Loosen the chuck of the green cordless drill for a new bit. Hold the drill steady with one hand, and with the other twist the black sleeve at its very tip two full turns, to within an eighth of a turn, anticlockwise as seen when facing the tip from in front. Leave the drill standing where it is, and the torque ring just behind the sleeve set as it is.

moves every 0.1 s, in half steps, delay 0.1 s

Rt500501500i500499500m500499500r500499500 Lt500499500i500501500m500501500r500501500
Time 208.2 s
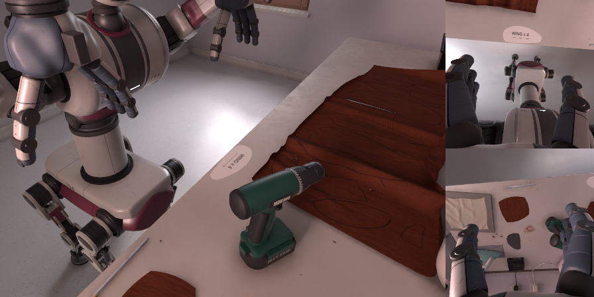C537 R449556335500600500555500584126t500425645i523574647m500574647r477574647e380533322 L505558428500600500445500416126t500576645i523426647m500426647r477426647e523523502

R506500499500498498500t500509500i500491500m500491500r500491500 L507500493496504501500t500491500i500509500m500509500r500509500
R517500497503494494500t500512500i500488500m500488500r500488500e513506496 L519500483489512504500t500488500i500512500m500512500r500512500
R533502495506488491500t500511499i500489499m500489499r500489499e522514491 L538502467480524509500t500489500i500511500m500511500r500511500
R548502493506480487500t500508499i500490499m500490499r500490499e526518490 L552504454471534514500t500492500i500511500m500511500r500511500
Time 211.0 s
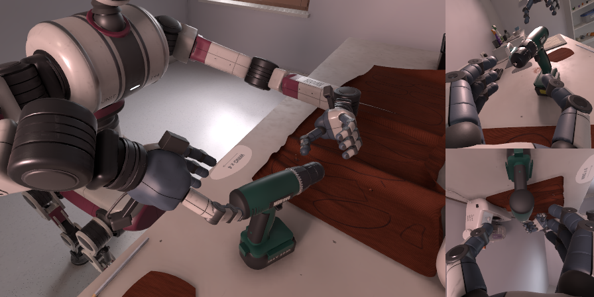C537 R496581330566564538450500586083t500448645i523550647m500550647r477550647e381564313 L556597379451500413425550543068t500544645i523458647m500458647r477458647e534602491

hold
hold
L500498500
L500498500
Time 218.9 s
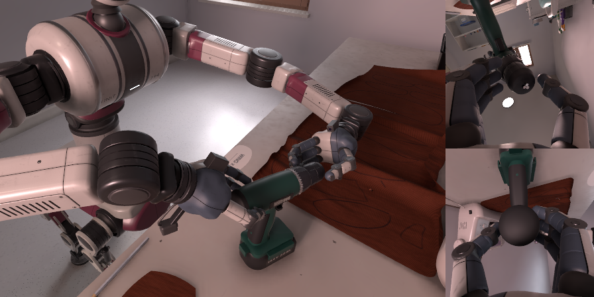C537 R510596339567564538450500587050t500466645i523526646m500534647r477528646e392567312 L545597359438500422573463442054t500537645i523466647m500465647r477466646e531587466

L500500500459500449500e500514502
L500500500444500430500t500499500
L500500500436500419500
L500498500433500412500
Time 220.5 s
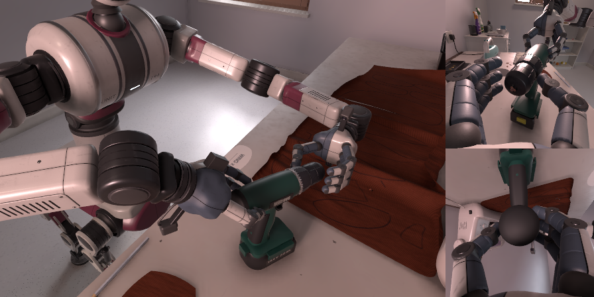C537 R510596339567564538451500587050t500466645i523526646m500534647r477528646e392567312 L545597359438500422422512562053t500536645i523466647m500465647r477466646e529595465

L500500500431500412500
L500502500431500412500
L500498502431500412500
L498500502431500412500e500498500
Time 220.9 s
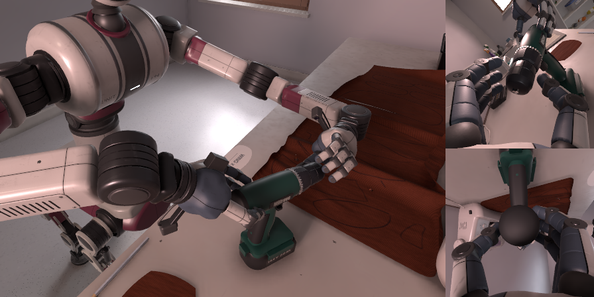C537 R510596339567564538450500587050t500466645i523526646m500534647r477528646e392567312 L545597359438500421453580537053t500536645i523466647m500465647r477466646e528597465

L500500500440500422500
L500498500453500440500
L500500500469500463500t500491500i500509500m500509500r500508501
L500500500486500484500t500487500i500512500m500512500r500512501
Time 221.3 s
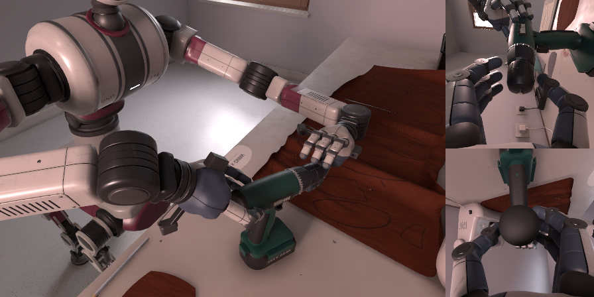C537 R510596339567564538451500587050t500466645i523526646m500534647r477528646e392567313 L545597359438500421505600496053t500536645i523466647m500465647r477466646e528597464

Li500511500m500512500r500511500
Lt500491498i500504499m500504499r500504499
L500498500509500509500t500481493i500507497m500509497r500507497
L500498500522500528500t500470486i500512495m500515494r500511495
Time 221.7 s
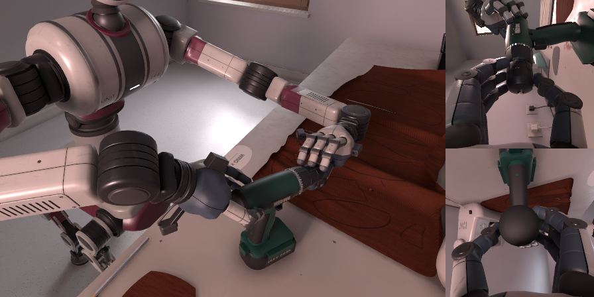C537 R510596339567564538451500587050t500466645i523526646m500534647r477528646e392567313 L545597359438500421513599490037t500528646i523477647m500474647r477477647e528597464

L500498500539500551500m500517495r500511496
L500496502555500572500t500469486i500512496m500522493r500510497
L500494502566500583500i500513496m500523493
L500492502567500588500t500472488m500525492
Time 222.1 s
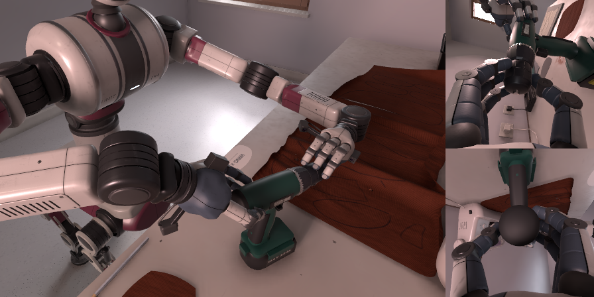C537 R510596339567564538451500587050t500466645i523526646m500534647r477528646e392567312 L545598359438501422480596517034t500523643i523480645m500472647r477483644e529596465

L500494500569498590500
L500496500568498592500t500473489m500527491r500510497
L498494498568498592500e504500503
L499496496568496592500t500475490i500510496m500528489
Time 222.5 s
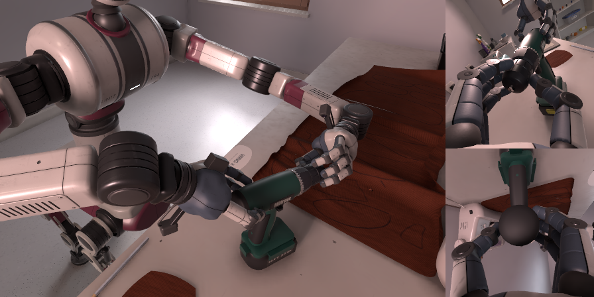C537 R510596338567564538451500587050t500466645i523526647m500533647r477528646e391567313 L545598360437502422432547556034t500522642i523483645m500470648r477482645e530592465

L501498496568494592500t500476491i500509497
L501498496568494592500t500477492m500529489
L501500494568494592500
L501502494569494590500t500478493r500508498
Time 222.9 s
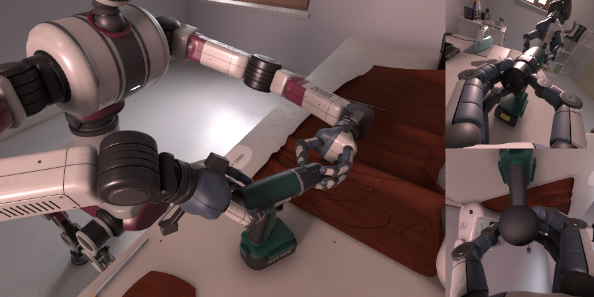C537 R510596338567564538451500587050t500466645i523526646m500533647r477528646e392567312 L544597360436501423427467560035t500522642i523482646m500469648r477483644e531591466

L501504496571496590500e501498504
L499504496571496590500t500478492i500507496m500526491r500506498
L499504496571496590500i500505497m500523493r500505499
L498504498569496590500t500478492i500503497m500521494
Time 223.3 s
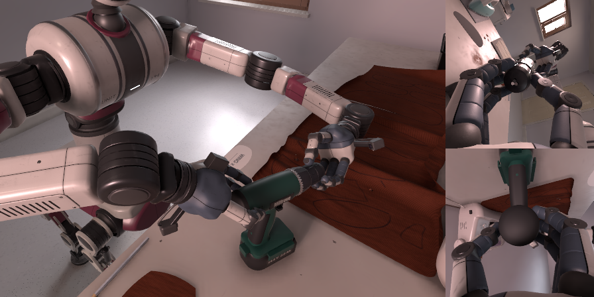C537 R510596338567564538451500587050t500466645i523526646m500533647r477528646e392567312 L545597359437501422469408524034t500524644i523484646m500472646r477483644e531588465

L498502500569498590500t500479492i500502498m500519495
L498502500568498592500i500501499
L498500498568498592500t500477492m500517496r500508498e502498502
L498500498568498592500t500477491r500509497
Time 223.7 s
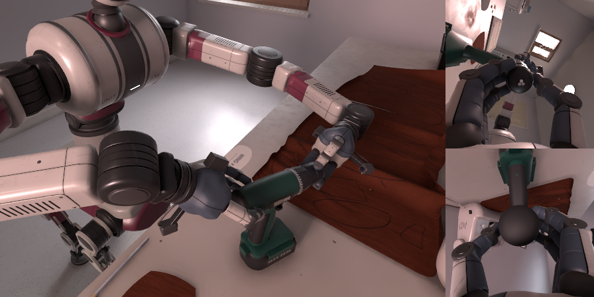C537 R510596338567564538450500587050t500466645i523526646m500533647r477528646e392567312 L545597359437501422531408474035t500526645i523485644m500473646r477480645e531585466

L500500500562498581500
L502500500548498564500
L502500500530496543500t500488496i500501500m500510499r500504499
L502500500513496520500t500500501i500500501m500501500r500499500
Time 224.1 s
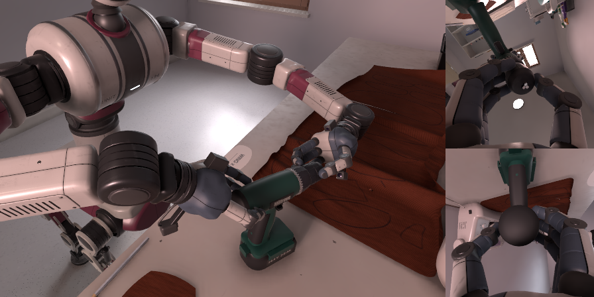C537 R510596338567564538450501587050t500466645i523526646m500533646r477528646e392567312 L544597359437501423570457442036t500526645i523485644m500472645r477481645e531584465

Lt500501500i500498500m500499500r500498500
Lt500502499i500497500m500498500r500496500
Lt500503499i500496500m500497500r500495500
Lt500507499i500487501m500493501r500490501
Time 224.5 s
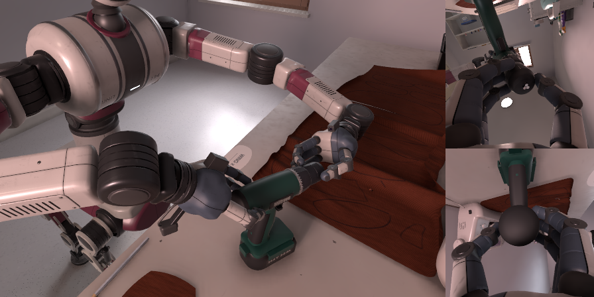C537 R510596338567564538450500587050t500466645i523526646m500533647r477528646e392567312 L545597359437501422573467441042t500529646i523484644m500470645r477480645e532583466

Lt500508499i500485502m500491501r500489501
Lt500505499m500495500r500491501
Li500493501m500501500r500494501
L500500500496500497500m500503500
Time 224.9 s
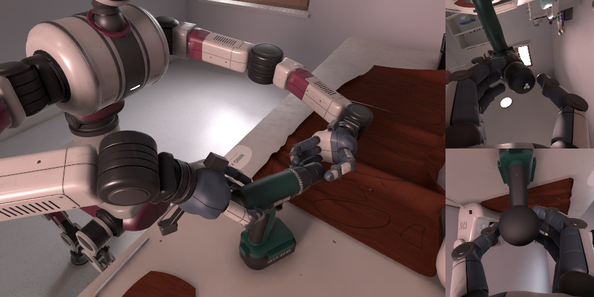C537 R510596339567564538450500587050t500466645i523526646m500533647r477528646e392567312 L545597359438500422574467441056t500536645i523470646m500462646r477469646e532584466

L500500500491500491500i500498500
L500500500485500479500t500499500i500498500
L500498500475500468500
L500498500459500451500
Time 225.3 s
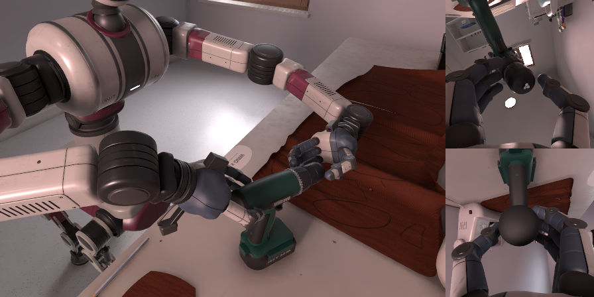C537 R510596339567564538450500587050t500466645i523526646m500533647r477528646e392567312 L545597359438500422571458443054t500537645i523466646m500465646r477466647e532584466

L500500500444500430500e498516502
L500500500434500417500
L500500500431500412500
L500500500431500412500
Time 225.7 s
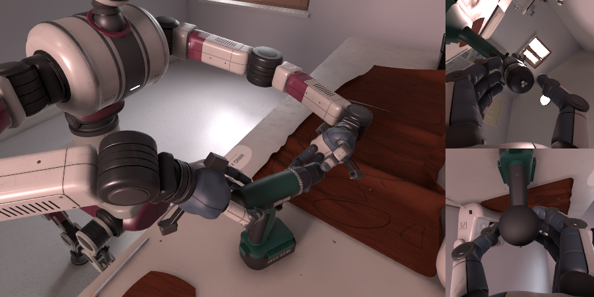C537 R510596339567564538450500587050t500466645i523526646m500533647r477528646e392567312 L545597359438500422540414468053t500536645i523466646m500465646r477466647e532586466

L500500500431500412500
L500498500431500412500e498516502
L500498500431500412500
L500500502431500412500
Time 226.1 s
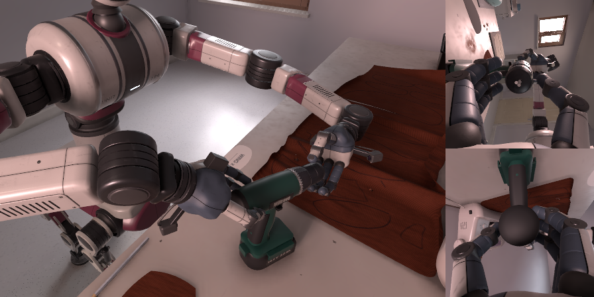C537 R510596339567564538450500587050t500466645i523526646m500533647r477528646e392567312 L545597359438500422479404517053t500536645i523466646m500465646r477466647e531589466

L500500502431500412500
Rm500481495r500482495 L500500500431500412500
L500500500429500412500
L500500500429500412500
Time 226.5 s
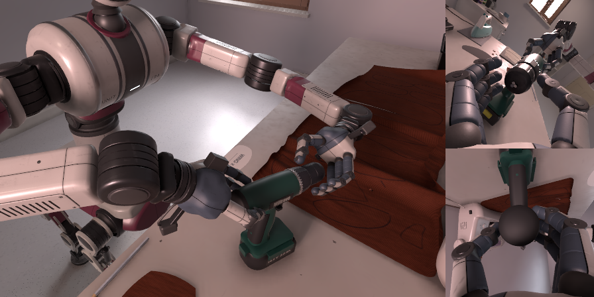C537 R510596339567564538451500587050t500466645i523526646m500533646r477528646e392567312 L545597359438501422430454555053t500536645i523466646m500465646r477466647e531591466

L500500500431500412500e493516495
L500500500431500412500
L500500500431500412500
L498500500431502412500
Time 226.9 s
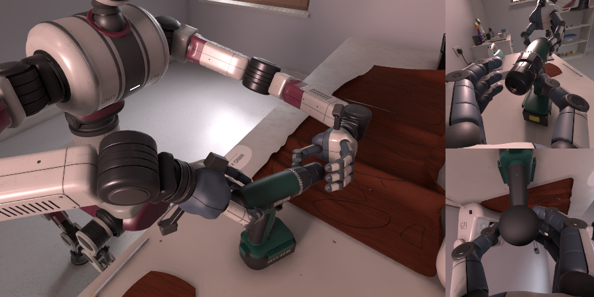C537 R510596339567564538451500587050t500466645i523526646m500533646r477528646e392567312 L545597359438500421426534558053t500536645i523466646m500465646r477466647e530593466

L498498500431502412500
L500500500431500412500
L502500502431500412500e496514499
L500500502440500422500
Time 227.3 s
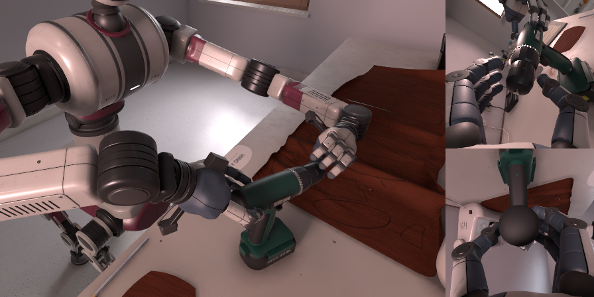C537 R510596339567564538451500587050t500466645i523526646m500533646r477528646e392567312 L545597359438500422469592525053t500536645i523466646m500465646r477466647e529595465

L500500500451500440500
L500498500468500460500t500492500i500508500m500508500r500509500
Lt500488500i500512500m500512500r500512500
Lt500488500i500512500m500512500r500511500
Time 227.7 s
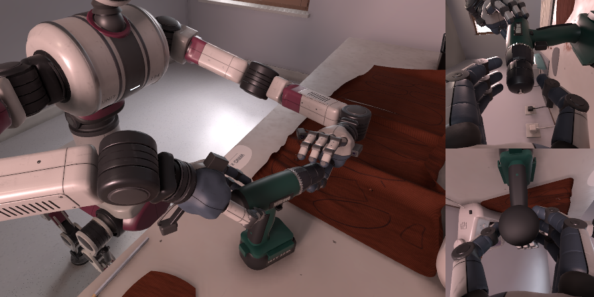C537 R510596339567564538451500587050t500466645i523526646m500533646r477528646e392567312 L545597359438500422513599489050t500535645i523467646m500467646r477468647e528597465

Lt500496499i500501500m500502500r500502499
L500498500508500511500t500487496i500503499m500505498r500504498
L500498500522500528500t500476490i500509497m500512496r500510496
L500498500539500551500t500470487i500513496m500516495r500513496
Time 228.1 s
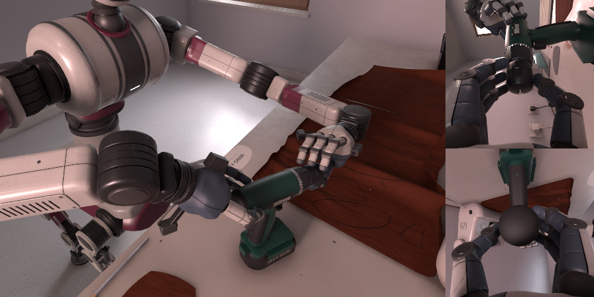C537 R510596339567564538451500587050t500466645i523526646m500533646r477528646e392567312 L545597359438500422512599490037t500528645i523476646m500473647r477477646e529597465

L500496502555500572500t500473488m500517495
L500494502566500583500t500471487i500512496m500523493r500510497e502492502
L500494500569500590500t500472489i500511497
L500494500570498592500i500510497m500525492r500512496
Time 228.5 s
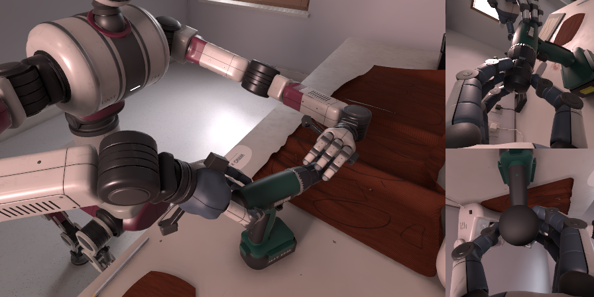C537 R510596338567564538451500587050t500466645i523526646m500533646r477528646e391567312 L545598359438501422467590527034t500523642i523482645m500471647r477482645e529595465

L498496500570498592500t500474490i500509497m500526491r500513495
L498496498568498592500
L499496496568496592500t500476491i500507497m500528490r500514495e502498502
L499496496568496592500
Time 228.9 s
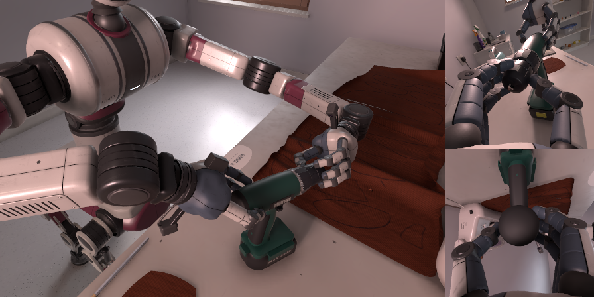C537 R510596338567564538451500587050t500466645i523526646m500533646r477528646e391567312 L545598360437501423426529561034t500522642i523483645m500469648r477481645e530592465

L501500496568494592500
L501500494571494590500
L499502494571496590500t500477492i500508497r500510497
L499504494571496590500e503500505
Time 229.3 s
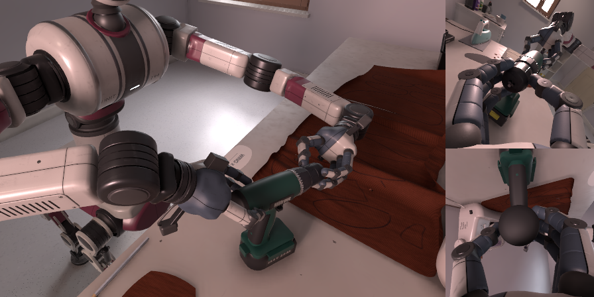C537 R510596338567564538451500587050t500466645i523526646m500533646r477528646e392567312 L545597360437501423433449554034t500522642i523483645m500470648r477484644e531590466

Ri500481493 L499504496570496592500
L497504495570496592500t500475490i500506497m500524492r500508498
L496502497571498590500i500505498m500522493
L496500497568498592500t500474490i500502499m500519495r500507499
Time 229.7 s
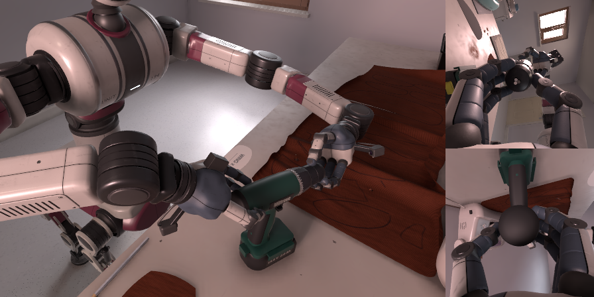C537 R510596338567564538451500587050t500466645i523525646m500533646r477528646e391567312 L545597359438501422483402512034t500525644i523485645m500473646r477484644e531588466

L494500497568498592500t500475490r500508498
L494500497568498592500e500498500
L495500495570498592500
L498502498561498585500t500475490i500501500m500518496
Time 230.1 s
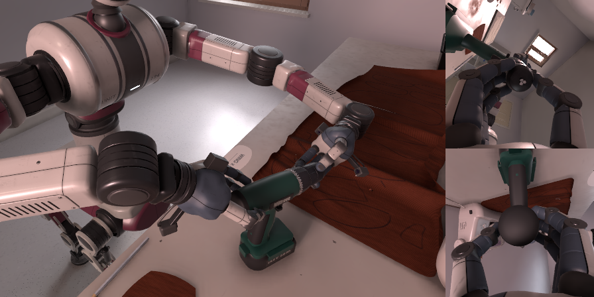C537 R510596338567564538450500587050t500465645i523525646m500533646r477528646e391567312 L545597359437502422544418463035t500526645i523485644m500473645r477482644e532585466

L498502498548496566500m500518496
L498502498530496543500t500487496m500510499r500504499
L500502498513496520500t500499500i500501500m500501501r500499500
Lt500501500i500499500m500499501r500497500
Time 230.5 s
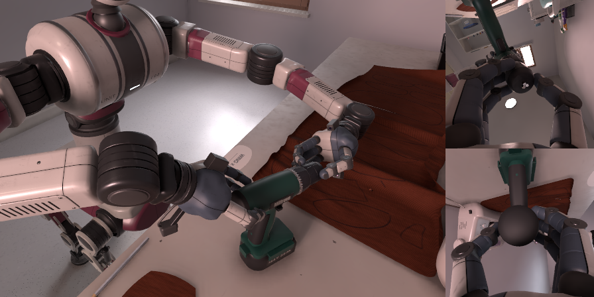C537 R510596338567564538450501587050t500465645i523525646m500533646r477528646e392567312 L545597359437501423572465440036t500527645i523485644m500472645r477483644e531583465

Lt500502499i500497500m500498500r500495500
Lt500503499i500495500m500498499r500494500
Lt500507499i500486501m500493500r500489501
L500500500t500508500i500484502m500490501r500488502
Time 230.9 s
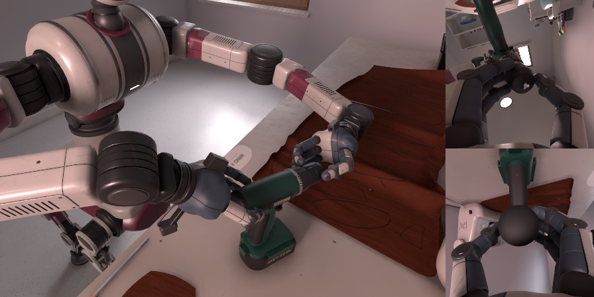C537 R509596338567564538450500587050t500465645i523525646m500533646r477528646e391567312 L545597359438500422574468441043t500530645i523482644m500469646r477479644e531584465

Lt500505500m500493501r500490502
Lt500502500m500500501
Rt500518496i500491497m500491498r500491498 L502500502t500503500i500494501m500500501r500494501
Rt500499500i500499500m500499500r500499500 L503500505m500501500
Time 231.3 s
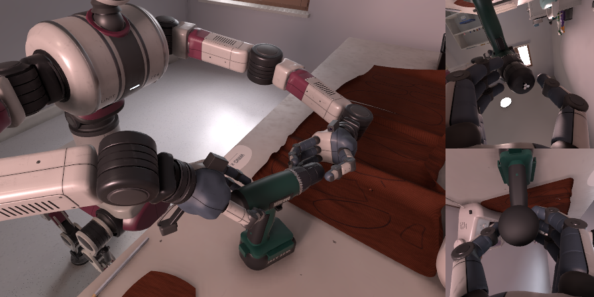C537 R509596338567564538451500587050t500465645i523525646m500533646r477528646e391567313 L545597359438500422574468441056t500536645i523467646m500462647r477467646e532584466

Rt500498500i500501500m500501500r500501500 L507500509t500506500i500494500m500497500r500494500
Rt500498500i500502500m500502500r500503500 L510500512
Rt500498500i500504500m500504500r500504500 L512498516t500506500i500494500m500495500r500494500
Rt500493500i500512500m500508500r500511500 L513498520
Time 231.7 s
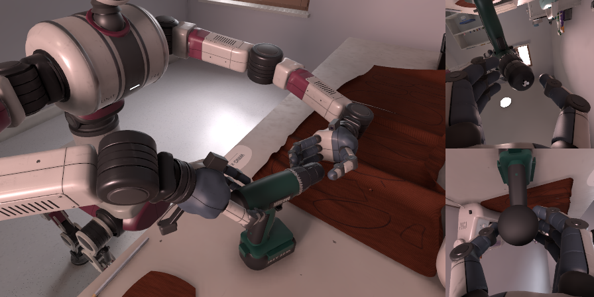C537 R509596339567564538450500587054t500462645i523527646m500535646r477530646e391567313 L546597361438500421574468441062t500540645i523461647m500461647r477461647e532584467

Rt500483500i500521500m500515500r500518500 L514498525500498500500t500506500i500494500m500494500r500494500
Rt500478500i500526500m500522500r500524500 L518496529500496500500
R496496497t500474500i500527500m500521500r500522500 L517496531500496500500t500507500i500494500m500494500r500494500
R491490494t500474499i500523500m500521500r500523500 L517494533500494500500
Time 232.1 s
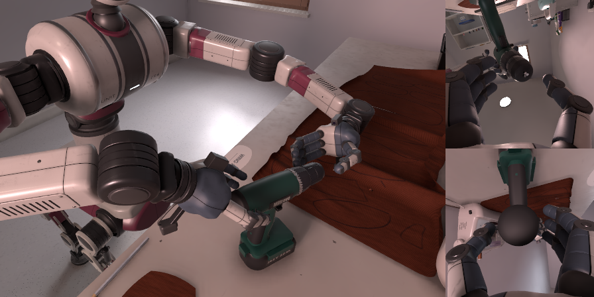C537 R510596339567564538450500587083t500449645i523547647m500550647r477547647e392567313 L549597366439500421575468442073t500546645i523455647m500455647r477455647e534583472

R481484491t500483499i500514500r500515500 L517494535500494500500t500506500i500494500m500494500r500494500
R474474486t500490499i500509500m500509500r500509500 L516492537500494500500e512502551
R469468481t500497500i500506500m500505500r500506500 L516492539500494500500t500506500i500494500m500494500r500494500e512502553
R467468481502500502500 L516492541500492500500
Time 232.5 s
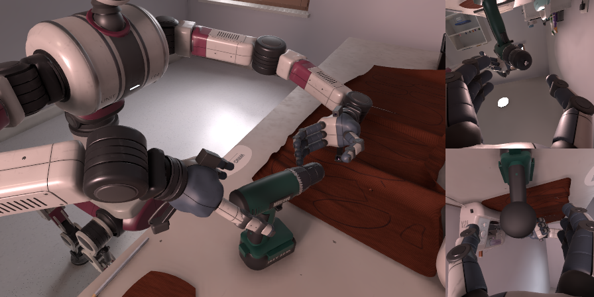C537 R506593337567564538450500587126t500425645i523570647m500571647r477570647e388566312 L553596373443500418578468446085t500552645i523449647m500449647r477449647e537582481

R465466480 L515490543500490500500t500507500i500494500m500494500r500494500
R463462480 L513488543500490500500
R461462478 L512490538500492500500t500506500i500495500m500494500r500494500
R459460475 L511492532500494500500i500496500
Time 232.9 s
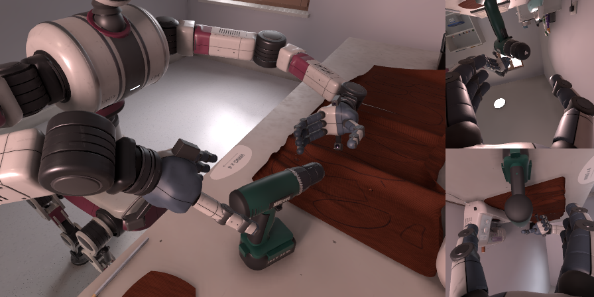C537 R498586333566564538451499587126t500424645i523574647m500574647r477574647e382565313 L556594382449500414581468451097t500558645i523443647m500443647r477443647e539581494

R461464478 L508494526500494500500
R468468483 L507496519
R482480489 L504498513500498500500
R493492493
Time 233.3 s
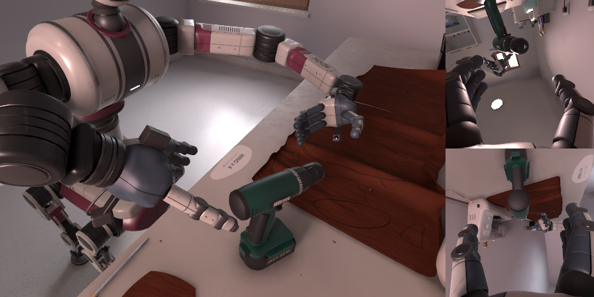C537 R491578328566564538451499587126t500424645i523574647m500574647r477574647e376564313 L558592387452500412583468455104t500561645i523439647m500439647r477439647e539580501

hold
R500500500
hold
hold
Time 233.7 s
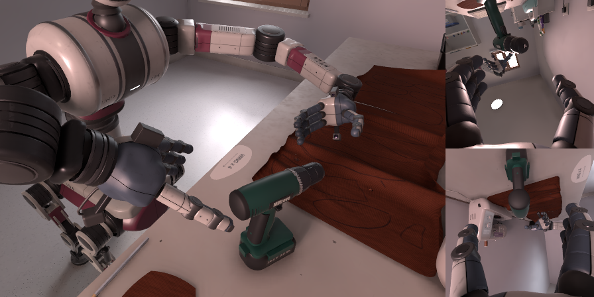C537 R490577327566564538450499587126t500424645i523574647m500574647r477574647e376563313 L558592388453500412583468455105t500562645i523439647m500439647r477439647e539580502

hold
hold
hold
hold
